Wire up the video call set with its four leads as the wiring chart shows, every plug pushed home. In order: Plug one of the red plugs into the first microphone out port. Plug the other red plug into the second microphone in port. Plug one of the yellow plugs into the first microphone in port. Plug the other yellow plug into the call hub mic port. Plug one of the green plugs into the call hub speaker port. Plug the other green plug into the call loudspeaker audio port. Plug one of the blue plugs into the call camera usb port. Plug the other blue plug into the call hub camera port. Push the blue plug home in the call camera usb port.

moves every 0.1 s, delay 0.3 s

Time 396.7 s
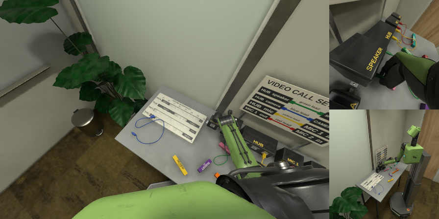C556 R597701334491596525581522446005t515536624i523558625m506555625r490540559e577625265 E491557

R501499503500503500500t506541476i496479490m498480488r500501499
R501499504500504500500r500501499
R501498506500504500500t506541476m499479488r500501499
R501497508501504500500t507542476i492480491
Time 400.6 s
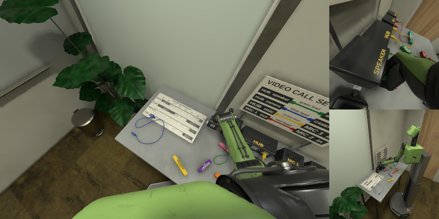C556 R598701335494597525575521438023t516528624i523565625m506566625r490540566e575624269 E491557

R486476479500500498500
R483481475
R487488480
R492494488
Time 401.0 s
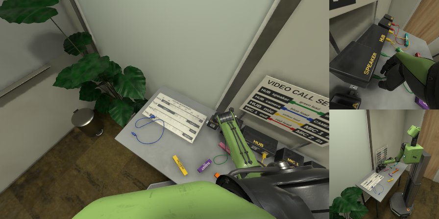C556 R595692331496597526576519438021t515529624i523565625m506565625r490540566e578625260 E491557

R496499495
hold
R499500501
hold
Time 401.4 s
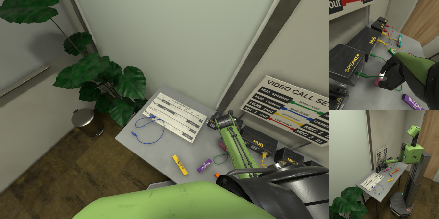C556 R590688323497597526576519438020t515529624i523565625m506565625r490540566e579626255 E491557

hold
hold
hold
hold
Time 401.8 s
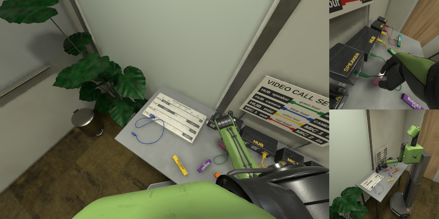C556 R590688323497597525576519438020t515529624i523565625m506565625r490540566e578626254 E491557

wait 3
R498487496498495500500t500501500
R496475492496490499500t501510497i500496499m500496498r500500499
R495476490495489500500t500502500i500498500m500497500r500500501
R494484489495489501500t501509498i500497499m500496499r500500499
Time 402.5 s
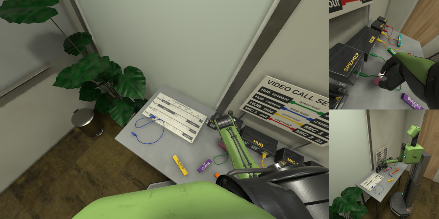C556 R590687323496597525576519438020t515529624i523565625m506565625r490540566e579626254 E491557

R494491489494489501500t502518494i499492498m499492497r500500497
R495496491494489502500t500501500i500499500m500499500r500499500
R497499495496493501500t500506498i499496499m500496499r500500499
Rt498486504i501504502m501505503r500500502
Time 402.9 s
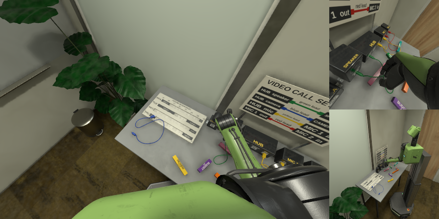C556 R587678318493598517586515451010t516536623i523562624m506561624r490540565e582625250 E491557

Rt499490503
Rr500500502
hold
R499500500t500499500 B500500504
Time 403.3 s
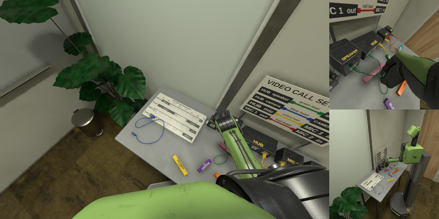C556 R586678316490599512589514457006t515538623i523560625m506559624r490540565e582625249 E491557

B500500512
B500500522
B500500531
R499499501500500500500 B500500538
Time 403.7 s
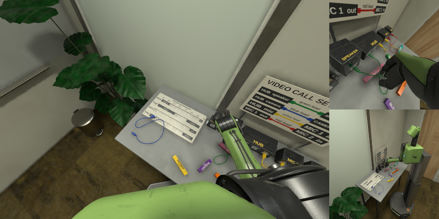C556 R586678316490599512589514457015t515532624i524562626m507562625r490540566e582625249 E491557

B500500545
B500500553
B500500560
B500500565
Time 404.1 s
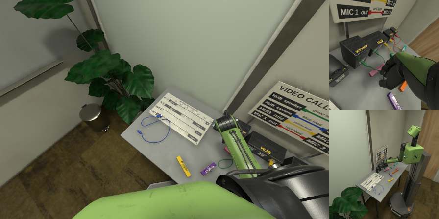C556 R586678316490599512589514457015t515532624i524562626m507562625r490540566e581625250 E491557

R499500501 B500500570
B500500575
B500500578
B500500579
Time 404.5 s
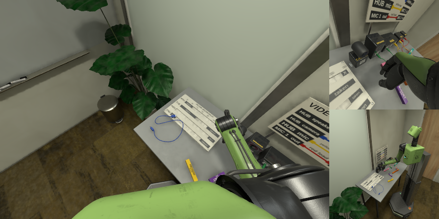C556 R586678316490599512589514457015t515532624i524562626m507562625r490540566e581625251 E491557

B500500581
B500500582
B500500583
B500500581
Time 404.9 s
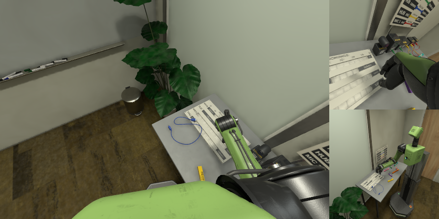C556 R586678317490599512589514457015t515532624i524562626m507562625r490540566e581625251 E491557

B500500578
B500500575
B500500571
B500500566
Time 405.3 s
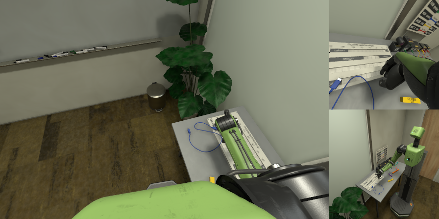C556 R586678316490599512589514457015t515532624i524562626m507562625r490540566e581625251 E491557

B500500560
B500500553
R500500499 B500500546
B500500539
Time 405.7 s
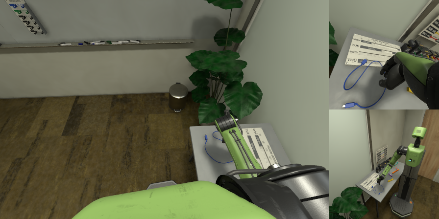C556 R586678316490599512589514457015t515532624i524562626m507562625r490540566e581625251 E491557

B500500530
B500500522
B500500513
R500500499
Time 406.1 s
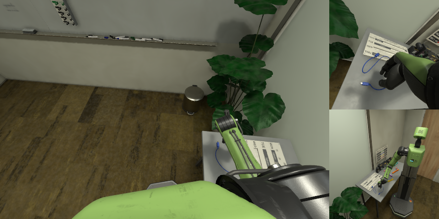C556 R586678316490599512589514457015t515532624i524562626m507562625r490540566e582625250 E491557

hold
hold
hold
hold
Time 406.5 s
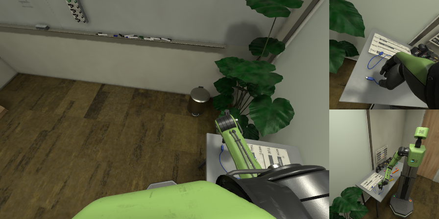C556 R586678316490599512589514457015t515532624i524562626m507562625r490540566e582625249 E491557

R506517497499493501500
R511534494497487502500
R513542492497487503500
R511542493498489503500
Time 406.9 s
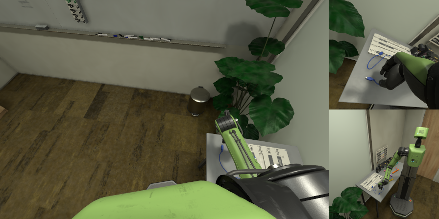C556 R587680316489599511591514461015t515532624i524562626m507562625r490540566e582625248 E491557

R507531495500493502500
R503517497501496501500
R501506499
R500501499500500500500
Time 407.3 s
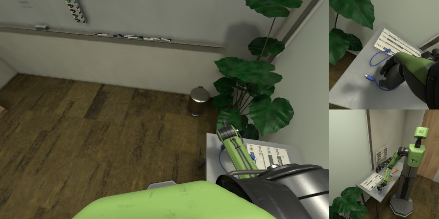C556 R591697313484599506595517475015t515532624i524562626m507562626r490540566e581625245 E491557

R500500500
hold
hold
hold
hold
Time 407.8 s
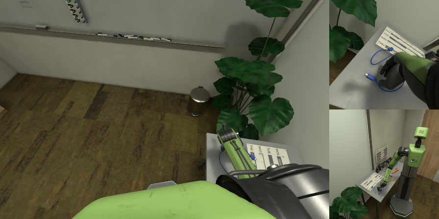C556 R592699313483598506596518477015t515532624i524562626m507562626r490540566e581625245 E491557

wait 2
R508506512500496500500
R515511523501493500500
R511511518500495500500
R504509506500498501500
R500507500
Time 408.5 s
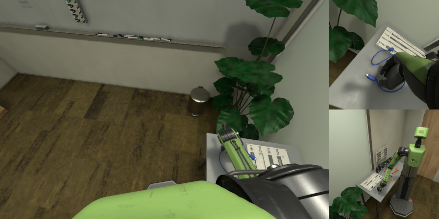C556 R594701316483598505596518480015t515532624i524562626m507562626r490540566e582625250 E491557

R500506498
R500504499
R500504499
R499503500499500500500
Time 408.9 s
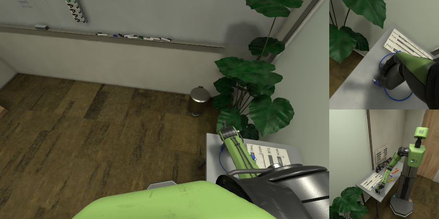C556 R596705319482598505597519483015t515532624i524562626m507562626r490540566e581625251 E491557

R497503500499500501500
R497503499
R497502499499501501500
R497502499
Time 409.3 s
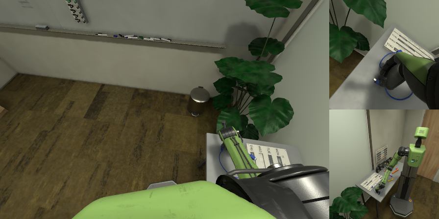C556 R594705320481598505597520484015t514532624i524562626m507562626r490540566e580626252 E491557

R497503500
R497503500499500501500t501500501
R496504500
R496504500500500501500
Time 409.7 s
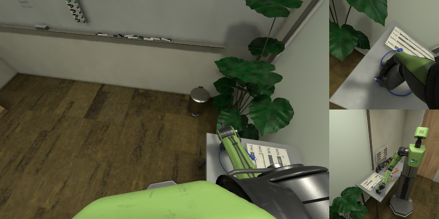C556 R592705320480598505596521483015t515532624i524562626m507562626r490540566e579626252 E491557

R496504500500501501500
R496503500t500502499
R497502500
hold
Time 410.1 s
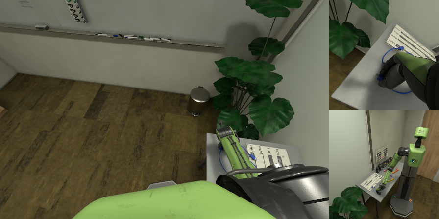C556 R590707320478597504596522483017t515530625i524562626m507562626r490540566e577627253 E491557

R499502500
hold
Rt500502499
Rm500495500
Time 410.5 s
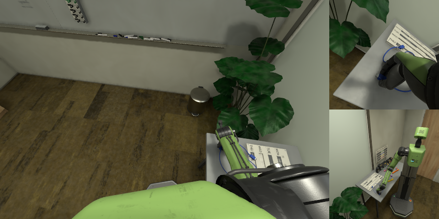C556 R589707320478597505596523482016t515531625i524562625m507562626r490540566e577627253 E491557

Rt500501500m500494500
Rm500499499
Rt500509498i499496499m499498498r500500499
Rt501518494i499493497m499495496r500500497
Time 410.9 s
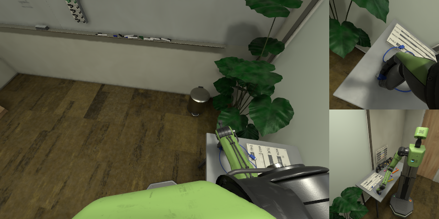C556 R589707320478597504596523482015t515531624i524562625m507560626r490540566e577627253 E491557

Rt502523492i498490497m499491496
Rt502521492r500500497
Rm500490496r500500497
Rt502520493i499490497
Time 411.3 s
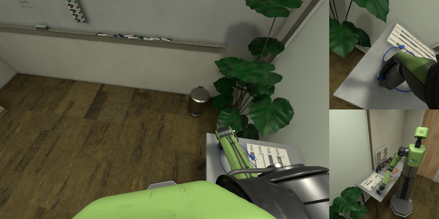C556 R589707320477597504596523482012t515533624i523560625m506560625r490540564e577627253 E491557

Rr500500497
hold
Rr500501497
R499497500
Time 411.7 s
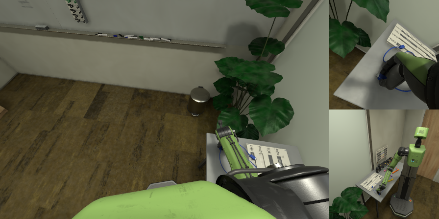C556 R589707320477597504596523482012t515533624i523560625m507560625r490540561e577627253 E491557

R499492500
R500485500500499499500r500501498
R500481500500499498500
R500484500
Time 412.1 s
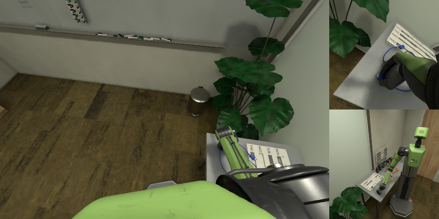C556 R589707320477597504596523482012t515533624i524560625m507560625r490541558e577627253 E491557

R499490500r500501499
R499495500
hold
hold
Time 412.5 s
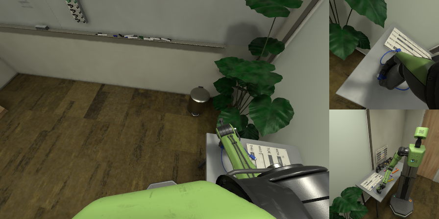C556 R589700320480598504596521483012t515533624i524560625m507560625r490542556e579626251 E491557

R498482497501501498500
R495464493502502497500
R493457490503502497500
R492459489503502497500
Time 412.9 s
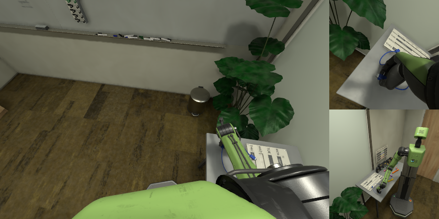C556 R589698320480598504596520483012t515533624i524560625m507560625r490543556e580626249 E491557

R491459488503503497500
R491460487504503497500
R490461486505504498500
R490463486506505498500
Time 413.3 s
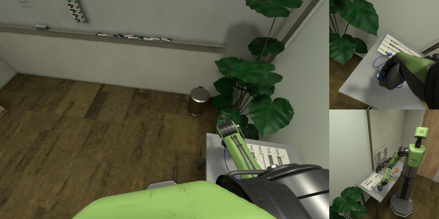C556 R586680316486598510597516480012t515533624i524560625m507560625r490543556e585623243 E491557

R493477491
hold
R499500500
hold
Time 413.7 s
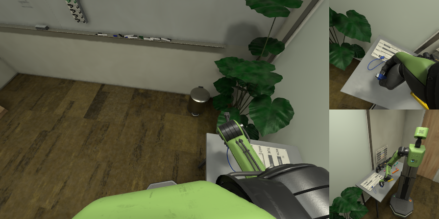C556 R583665311489598518596515476012t515533624i524560625m507560625r490543556e589621239 E491557

hold
B500500497
B500500489
R500500500t503520492 B500500477
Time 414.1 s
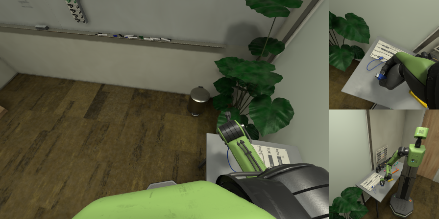C556 R582663310490598518596515476012t515533624i524560625m507560625r490543556e589620239 E491557

R501500499500501500500 B500500465
R501500499 B500500455
B500500446
B500500439
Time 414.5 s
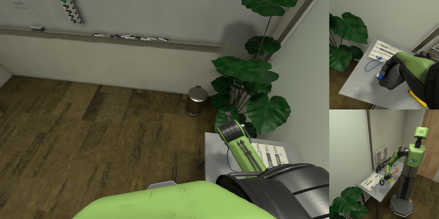C556 R583663310490598518596515476012t515533624i524560625m507560625r490543556e589620239 E491557

B500500433
R500500499 B500500427
B500500423
B500500422
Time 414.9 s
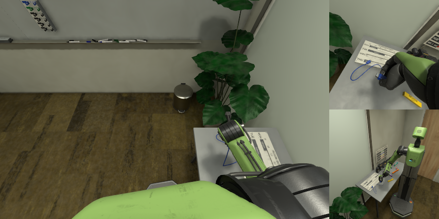C556 R583663310490598518596515475012t515533624i524560625m507560625r490543556e589620237 E491557

B500500421
B500500422
B500500424
B500500428
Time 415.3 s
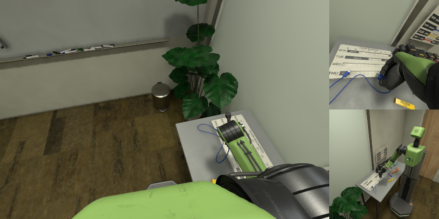C556 R583663310490598518596515475012t515533624i524560625m507560625r490543556e589620236 E491557

B500500435
B500500441
B500500449
B500500459
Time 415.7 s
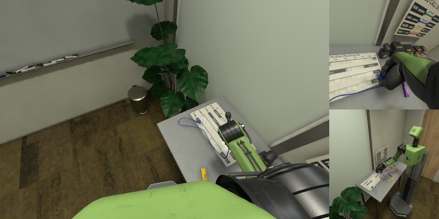C556 R583663310490598518596515475012t515533624i524560625m507560625r490543556e589620237 E491557

R500500501 B500500470
B500500480
R499499501 B500500491
hold
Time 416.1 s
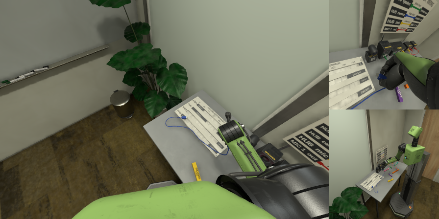C556 R583663310490598518596515475012t515533624i524560625m507560625r490543556e589620238 E491557

hold
hold
R500500500
hold
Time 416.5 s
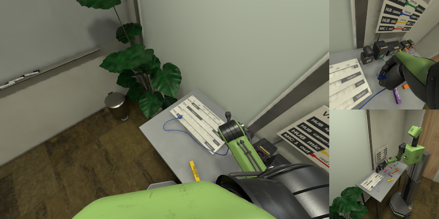C556 R582663310490598518596515475012t515533624i524560625m507560625r490543556e589620239 E491557

hold
R502513485496503500500
R504527472492507500500
R505531472492512500500
R504530481494515500500
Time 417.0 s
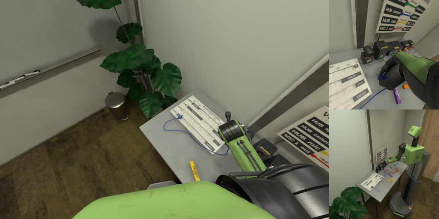C556 R583664309490598518596515474012t515533624i524560625m507560625r490543556e589620237 E491557

R503527492495516499500
R503525499496516498500
R506524503496516497500
R509523505496516496500
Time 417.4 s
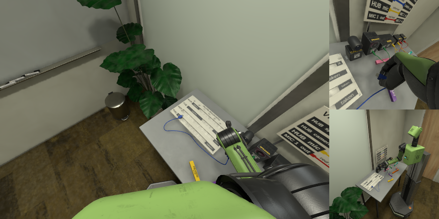C556 R585677299492599509589511455012t515533624i524560625m507560625r490543556e584623236 E491557

R511521508496516496500
R512521511495515496500
R515521515497513496500
R516521517499510496500
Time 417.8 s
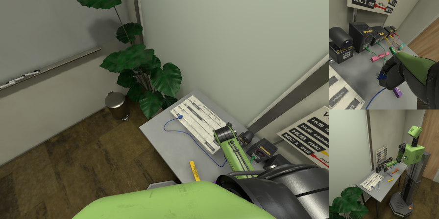C556 R588688300499600504576504435012t515533624i524560625m507560625r490543556e579626245 E491557

R513516513502506498500
R508509508503502499500
R504503503
hold
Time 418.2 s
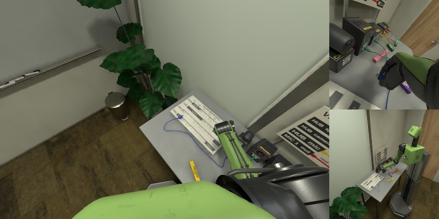C556 R594697306504600500563497422012t515533624i524560625m507560625r490543556e576627257 E491557

R501500500501499500500
hold
hold
hold
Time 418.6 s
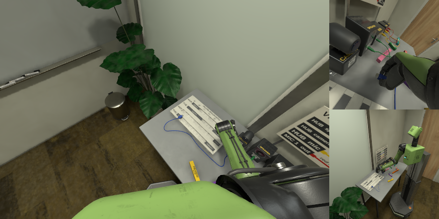C556 R596698308505600502562499422012t515533624i524560625m507560625r490543556e576627258 E491557

hold
Rt503520493i498490496m499491496
hold
hold
hold
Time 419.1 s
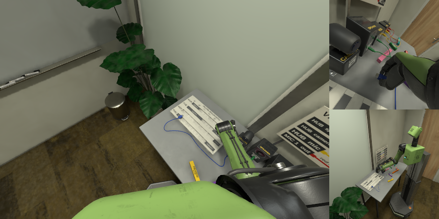C556 R596699308505600503563499422012t515533624i524560625m507560625r490543556e576627257 E491557

B500500507
B500500516
B500500519
B500500512
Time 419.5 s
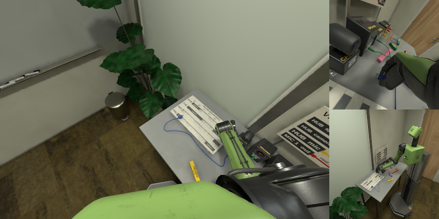C556 R596699308505600503563499422012t516533624i523560625m507560625r490543556e576627258 E491557

hold
hold
hold
R504498496499502498500
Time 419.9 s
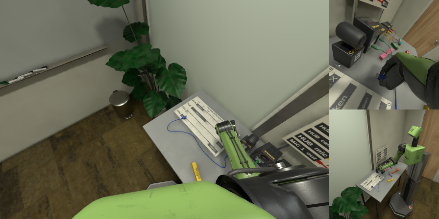C556 R596698308505600503563499422012t516533624i523560625m507560625r490543556e577626257 E491557

R507496493499504497500
R507499492499504497500
R507503493500503497500
hold
